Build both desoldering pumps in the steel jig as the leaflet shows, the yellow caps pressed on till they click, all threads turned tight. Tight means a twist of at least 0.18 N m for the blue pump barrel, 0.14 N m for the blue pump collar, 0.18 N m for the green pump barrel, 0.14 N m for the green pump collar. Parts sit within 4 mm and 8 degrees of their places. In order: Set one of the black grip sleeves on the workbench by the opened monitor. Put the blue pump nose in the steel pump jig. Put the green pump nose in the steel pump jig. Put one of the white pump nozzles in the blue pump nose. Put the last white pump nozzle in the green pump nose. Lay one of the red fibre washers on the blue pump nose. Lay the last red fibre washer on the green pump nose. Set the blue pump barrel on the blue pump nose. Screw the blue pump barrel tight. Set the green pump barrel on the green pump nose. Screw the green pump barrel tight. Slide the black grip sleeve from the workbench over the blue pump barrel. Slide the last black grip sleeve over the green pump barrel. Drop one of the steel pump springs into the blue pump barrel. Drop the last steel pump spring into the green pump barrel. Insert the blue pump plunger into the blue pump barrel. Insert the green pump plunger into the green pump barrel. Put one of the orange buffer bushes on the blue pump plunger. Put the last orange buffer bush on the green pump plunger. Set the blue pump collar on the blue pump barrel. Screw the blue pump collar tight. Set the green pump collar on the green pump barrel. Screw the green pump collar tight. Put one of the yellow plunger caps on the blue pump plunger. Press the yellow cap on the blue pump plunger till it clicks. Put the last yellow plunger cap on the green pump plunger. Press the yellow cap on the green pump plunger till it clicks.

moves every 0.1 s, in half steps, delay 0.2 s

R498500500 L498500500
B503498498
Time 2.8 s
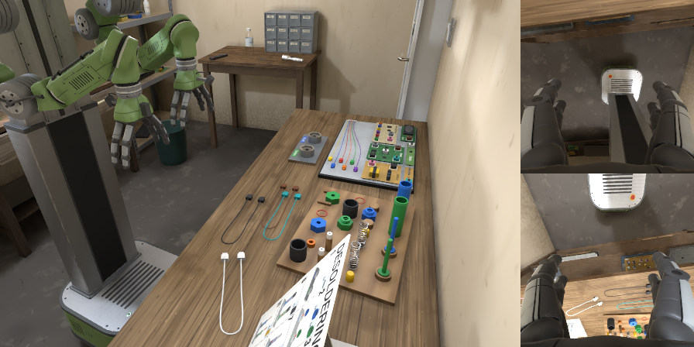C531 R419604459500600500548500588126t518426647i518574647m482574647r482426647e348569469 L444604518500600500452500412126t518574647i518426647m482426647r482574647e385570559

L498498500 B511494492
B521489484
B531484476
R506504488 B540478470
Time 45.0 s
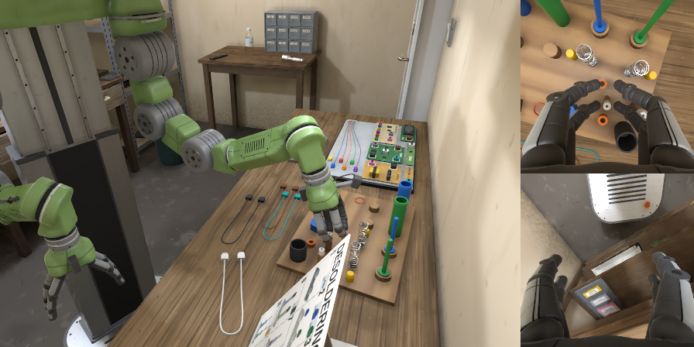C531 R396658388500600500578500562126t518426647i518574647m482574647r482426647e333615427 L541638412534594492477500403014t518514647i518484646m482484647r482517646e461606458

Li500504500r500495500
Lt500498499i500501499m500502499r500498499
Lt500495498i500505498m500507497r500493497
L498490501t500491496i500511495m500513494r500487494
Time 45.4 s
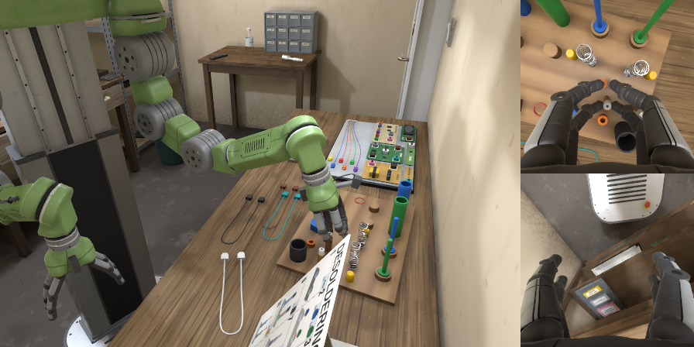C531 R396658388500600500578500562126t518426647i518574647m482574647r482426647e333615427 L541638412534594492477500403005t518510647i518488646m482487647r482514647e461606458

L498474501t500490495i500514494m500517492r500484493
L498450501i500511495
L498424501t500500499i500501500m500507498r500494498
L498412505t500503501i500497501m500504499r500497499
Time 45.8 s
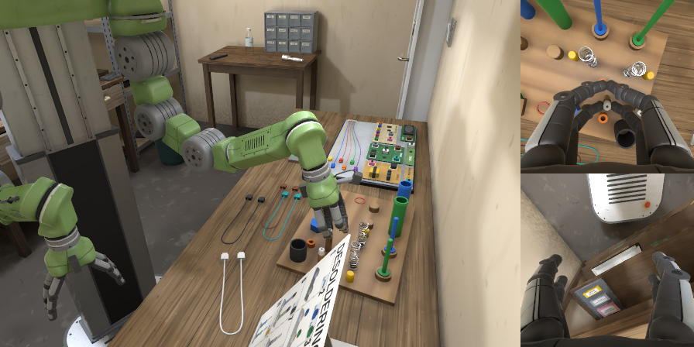C531 R396658388500600500578500562126t518426647i518574647m482574647r482426647e333615427 L541631412534594492477500403000t518505644i518493644m482489646r482512646e462604457

L499414514500498500500
L502436536500494500500t500500501i500499500
L504462564501490502500t500496498i500505498m500510496r500490496
L505482587501486502500t500491496i500511495m500516493r500484493
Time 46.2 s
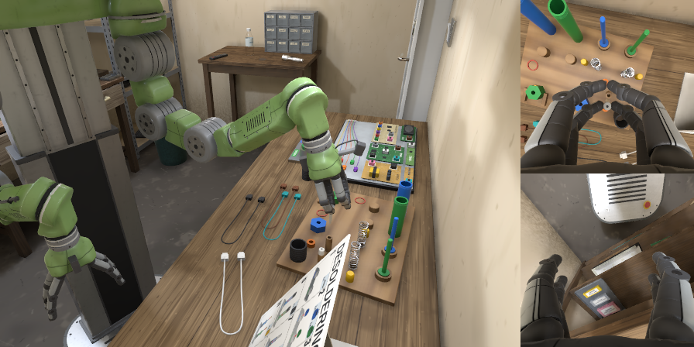C531 R396658388500600500578500562126t518426647i518574647m482574647r482426647e333615427 L542615417534594493480500402000t518507645i518491645m482488647r482513646e464596457

L507492604500482500500i500511495r500484493
L507496611500482500500t500496499i500506498m500512495r500488496
L505496612500482500500t500503501i500497501m500504498r500496499
L507496611501480502500
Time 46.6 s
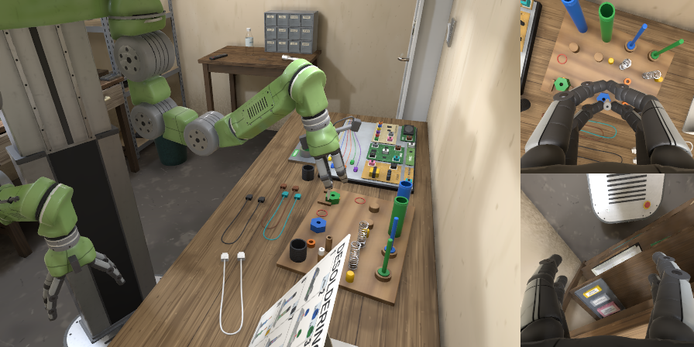C531 R396658388500600500578500562126t518426647i518574647m482574647r482426647e333615427 L543613439535594497492499400000t518505645i518493644m482489646r482513646e462596466

L507496611503480501500
L508496612502480499500t500496498i500505498m500510496r500490496
L507496611502482499500t500491496i500512495m500516493r500484493
L507496611503482501500m500516493
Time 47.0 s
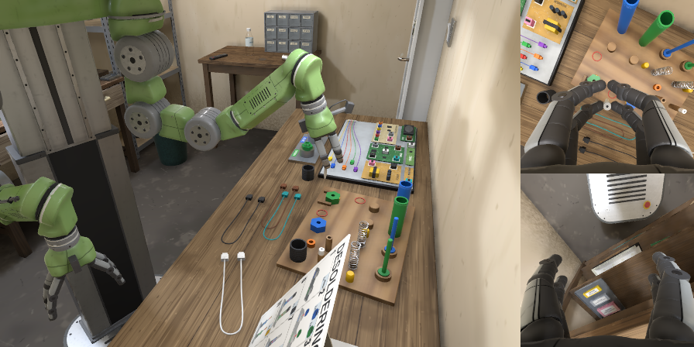C531 R396658388500600500578500562126t518426647i518574647m482574647r482426647e333615427 L545613461535594501505499400000t518507645i518491645m482488646r482513646e461597474

L505496612501480502500t500496498i500506497m500512495r500489495
L505496612500480500500t500503501i500497501m500504499r500497499
L507494611502482499500
L507496611502482499500
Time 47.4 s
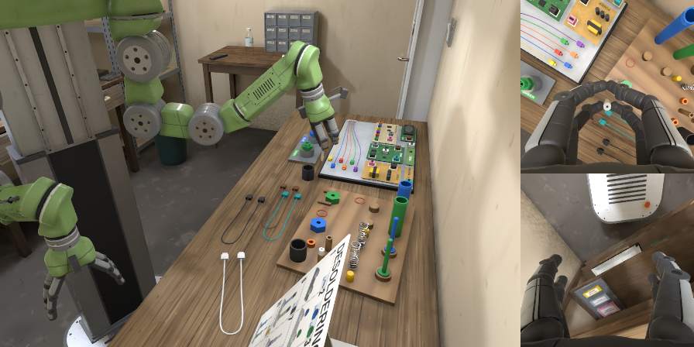C531 R396658388500600500578500562126t518426647i518574647m482574647r482426647e333615427 L547612488534594506520499402000t518506645i518492644m482488646r482513646e461596482

L507496611502480499500t500499499i500501499m500507497r500493497
L507496611502480499500t500494497i500508496m500513494r500487494
L507494611502482499500t500492496i500511495m500516492r500484493
L506496609500482500500t500493497i500510496m500516493
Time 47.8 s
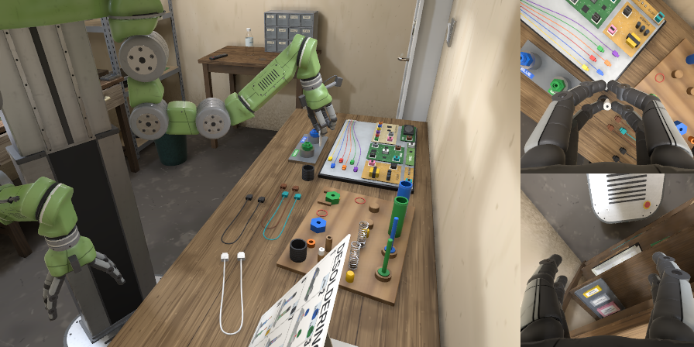C531 R396658388500600500578500562126t518426647i518574647m482574647r482426647e333615427 L549612509533594511532500405000t518506644i518492644m482488646r482513646e465595490

L506494609502480499500t500500501i500500501m500507498r500494498
L507494611502480499500t500502501i500497502m500504499r500496499
L507494611502482499500t500502501i500497501m500504499
L506494609502482499500t500499500i500501500m500507498r500493498
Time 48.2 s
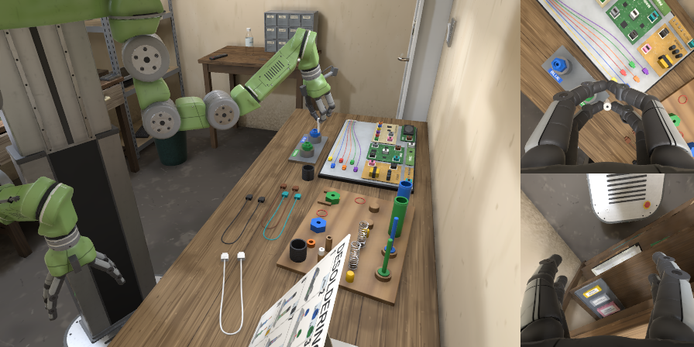C531 R396658388500600500578500562126t518426647i518574647m482574647r482426647e333615427 L550611533530594515545500411000t518506645i518492645m482488646r482513646e470592500

L504494610502482499500t500494497i500508496m500513494r500487494
L506498605502482499500t500492496i500512494m500516492r500484493
L505502596502484499500i500510495
L503518571502488499500t500501500i500500501m500506498r500494498
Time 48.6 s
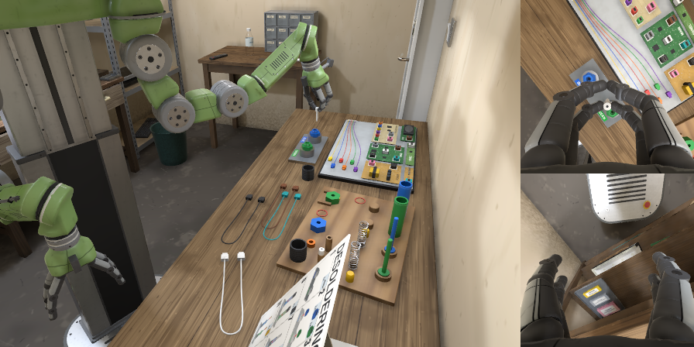C531 R396658389500600500578500562126t518426647i518574647m482574647r482426647e333615427 L552611560527594519558500419000t518505644i518493644m482489646r482513646e475587511

L501544543502492499500t500503501i500497501m500503499r500496499
L502556520i500497501m500504499
L500552504t500499500i500501500m500507498r500493498
L499536498t500494498i500508497m500513495r500487495
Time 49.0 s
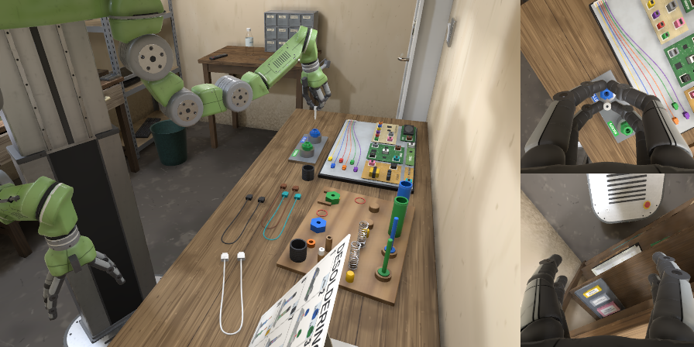C531 R396658389500600500578500562126t518426647i518574647m482574647r482426647e333615427 L553619569526594521562500422000t518507645i518491645m482488646r482513646e476588516

L498516497501500497500t500492496i500511495m500517492r500484493
Lt500493497i500510495
L497498499t500501500i500500499m500507497r500494498
Lt500503501i500497501m500504499r500496499
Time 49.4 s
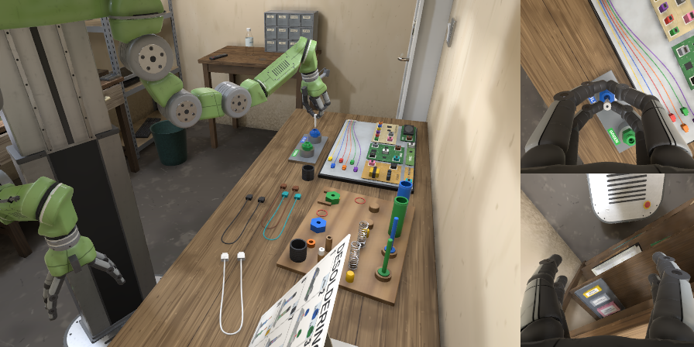C531 R396658388500600500578500562126t518426647i518574647m482574647r482426647e333615427 L553624569527594521562500422000t518505644i518493644m482489646r482512646e475591515

Li500497501
Lt500499500i500501500m500507497r500493497
Lt500494497i500508496m500513494r500487494
Lt500492496i500511495m500516492r500484493
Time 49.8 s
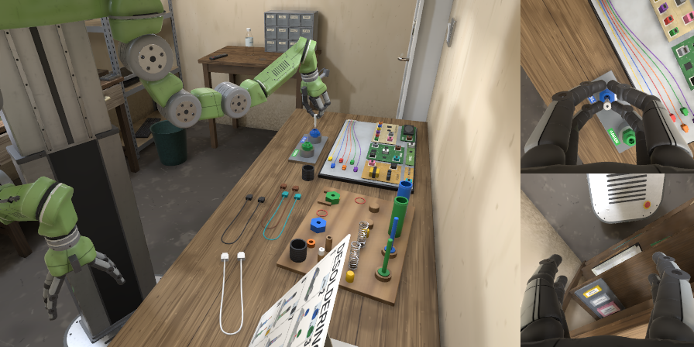C531 R396658389500600500578500562126t518426647i518574647m482574647r482426647e333615427 L553624569527594521562500422000t518506644i518492644m482488646r482513646e475591515

Lt500493497i500510496m500516493
Lt500500501i500500501m500507498r500494498
Lt500503501i500497501m500504499r500496499
Li500497501
Lt500501500i500499500m500506498r500495498
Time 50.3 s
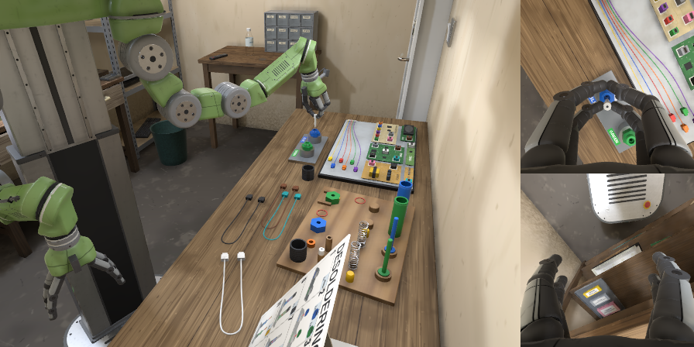C531 R396658389500600500578500562126t518426647i518574647m482574647r482426647e333615427 L553624569527594521562500422000t518507645i518491645m482488647r482513646e475591515

L499504498t500495498i500507497m500512495r500488495
L500510500t500491497i500512495m500516493r500484493
L498514501t500492497
L497510499t500498499i500502499m500509496r500491496
L497510499t500503500i500497501m500504498r500496498
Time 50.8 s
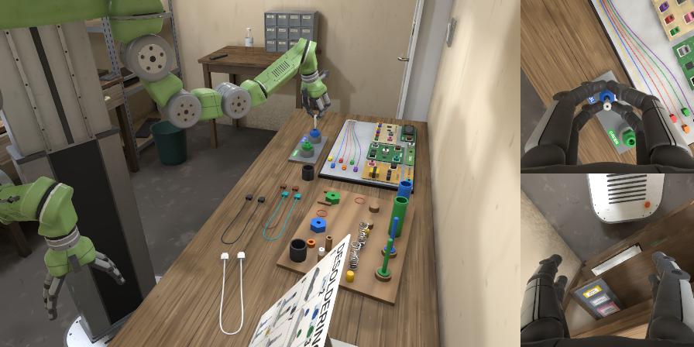C531 R396658388500600500578500562126t518426647i518574647m482574647r482426647e333615427 L553626569527594521562500422000t518505644i518493644m482489646r482513646e475592515

L499514498t500503501r500496499
L497524499
L497534499t500497499i500503499m500509497r500491497
L498528501t500492497i500510496m500515494r500485494
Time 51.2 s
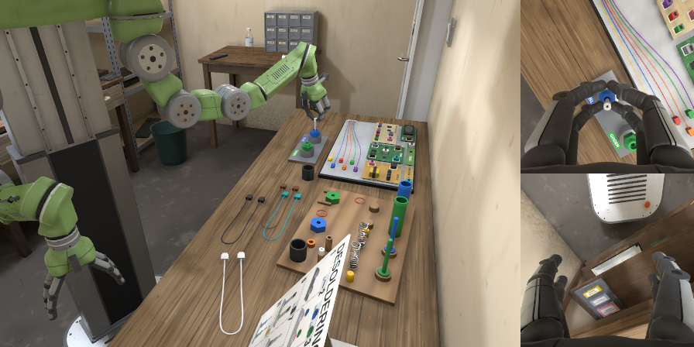C531 R396658388500600500578500562126t518426647i518574647m482574647r482426647e333615427 L553629569527594521562500422001t518507645i518491645m482488646r482513646e474594515

L500516500t500491496i500511495m500516493r500484493
L497510499t500495498i500508497m500514494r500486494
L497508499t500503501i500497501m500504499r500496499
L497504499
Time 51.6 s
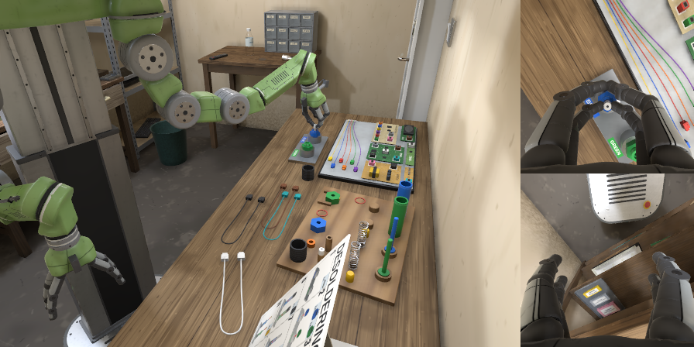C531 R396658389500600500578500562126t518426647i518574647m482574647r482426647e333615427 L553635569527594521562500422000t518505644i518493644m482489646r482513646e474596514

hold
Lt500498498i500503498m500509496r500491496
Lt500493496i500510495m500515493r500485493
Lt500492496i500511495m500516492r500484492
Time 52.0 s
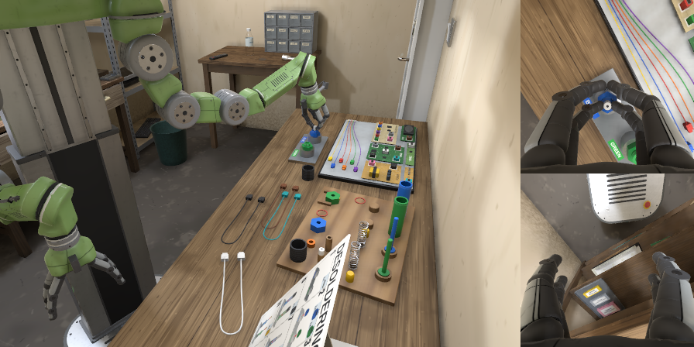C531 R396658388500600500578500562126t518426647i518574647m482574647r482426647e333615427 L553636569527594521562500422001t518507645i518490645m482488647r482513647e474597514

Lt500497499i500506498m500512495r500488495
Lt500507501i500496501m500501498r500498498
Lt500514502i500487503m500493500r500506500
Lt500514502i500486503m500491500r500507500
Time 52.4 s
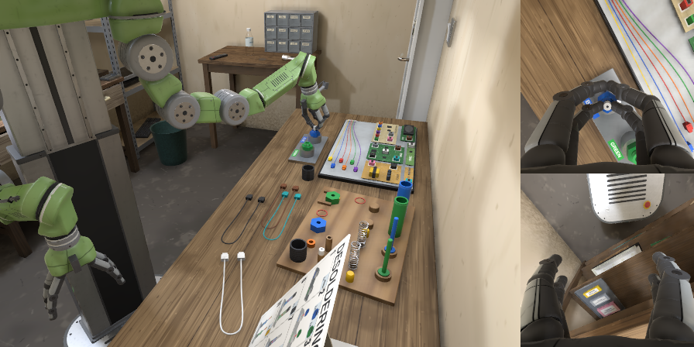C531 R396658389500600500578500562126t518426647i518574647m482574647r482426647e333615427 L553636569527594521562500422000t518507644i518493644m482488646r482513646e474597514

Lm500491501r500508501
Lt500503501i500496501m500495501r500504501
Lm500499501
hold
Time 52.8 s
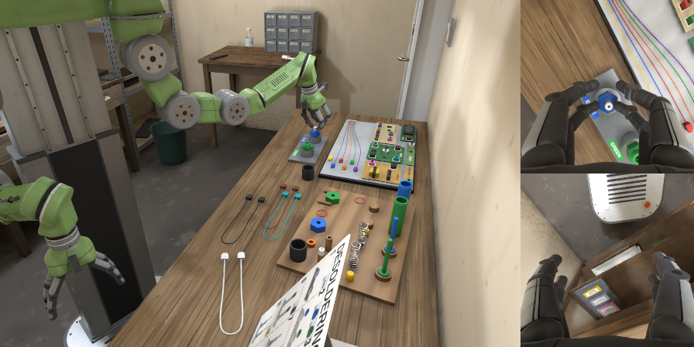C531 R396658389500600500578500562126t518426647i518574647m482574647r482426647e333615427 L553636569527594521562500422024t518520646i518480646m482479646r482521646e474597514

hold
hold
L498478497i500501500r500499500
L498456488
L495448471500504500500
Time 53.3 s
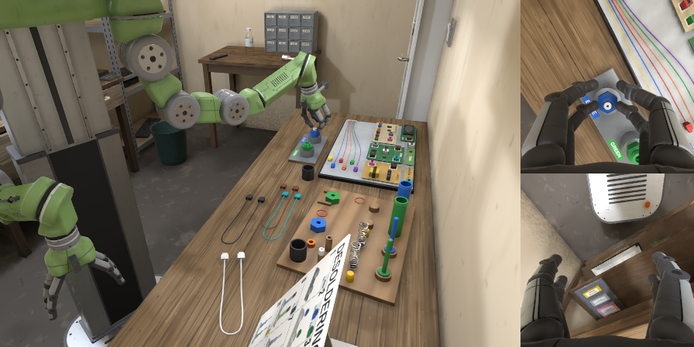C531 R396658389500600500578500562126t518426647i518574647m482574647r482426647e333615427 L553635569527594521562500422024t518520647i518480647m482480647r482521647e474596514

L491458448500510500500
L489474423500514500500
L489490406501516502500
L487498395501518502500
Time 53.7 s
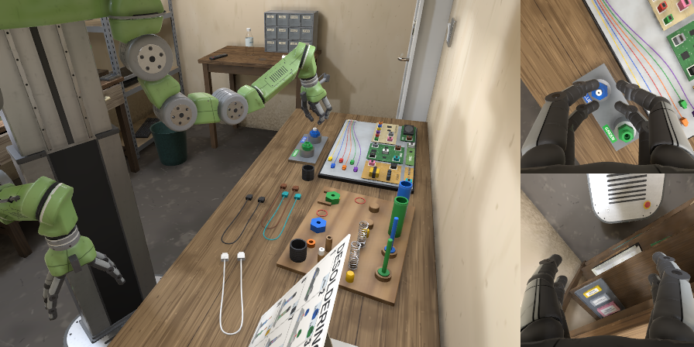C531 R396658389500600500578500562126t518426647i518574647m482574647r482426647e333615427 L552626558529594520557500418023t518520647i518481647m482480647r482520647e472596509

L486500393498518501500
L486500393498518501500
L486500393498520501500
L486502393498520501500
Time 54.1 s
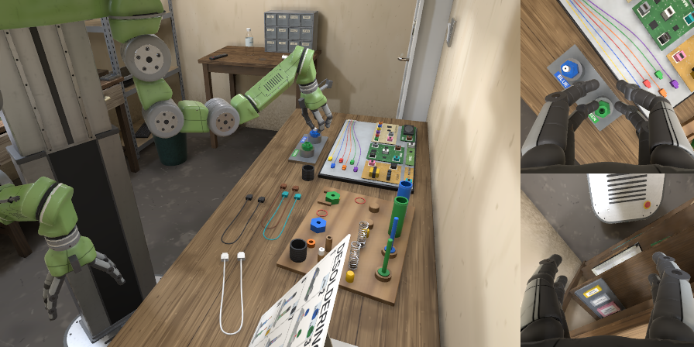C531 R396658388500600500578500562126t518426647i518574647m482574647r482426647e333615427 L549626535531594516546500411023t518520647i518481647m482480647r482520647e466601499

L486502393498518501500
L486500393498518501500
L486500393498520501500
L487500395500520500500
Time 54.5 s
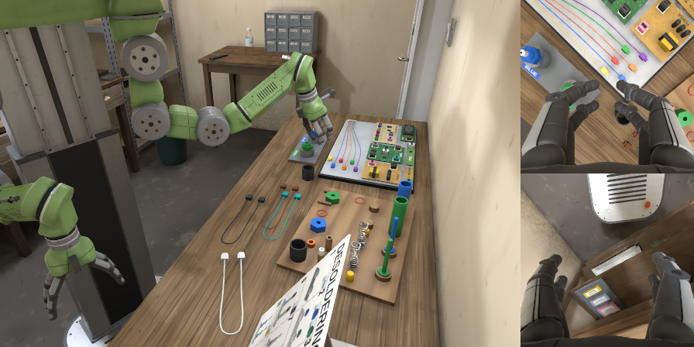C531 R396658388500600500578500562126t518426647i518574647m482574647r482426647e333615427 L547626512533594512533500406023t518520647i518481647m482480647r482520647e460604490

L487500395500518500500
L487500395498518501500
L487500395498518501500
L487498395498518501500
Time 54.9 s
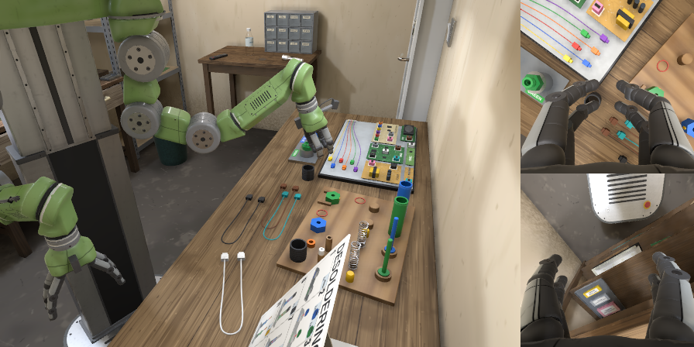C531 R396658388500600500578500562126t518426647i518574647m482574647r482426647e333615427 L544627489534594507519501402023t518520647i518481647m482480647r482520647e456605483

L485500396498520501500
L485500396498520501500
L487500395499518498500
L487498395499518498500
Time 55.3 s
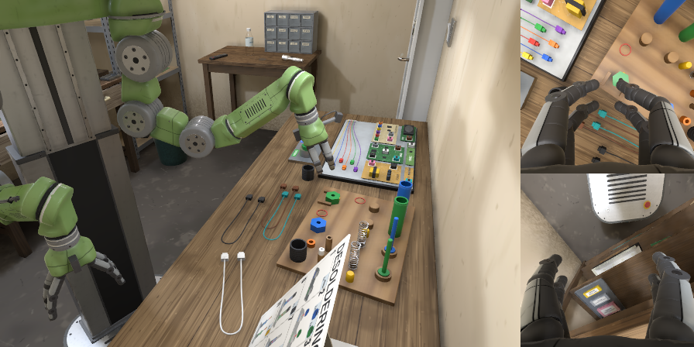C531 R396658388500600500578500562126t518426647i518574647m482574647r482426647e333615427 L541627463534594502504501400023t518520647i518481647m482480647r482520647e454605477

L485498396498520501500
L485500396498520501500
L488500397497518499500
L488500397497518499500
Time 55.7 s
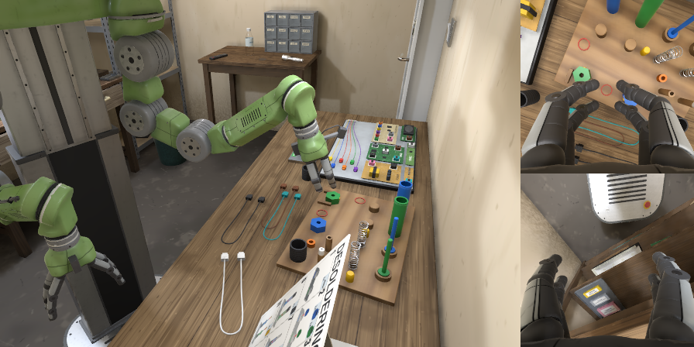C531 R396658388500600500578500562126t518426647i518574647m482574647r482426647e333615427 L539627443534594498491501400023t518520647i518481647m482480647r482520647e455604470

L485498396498520501500
L485498396500520500500
L488498397499518498500
L488500401497518499500
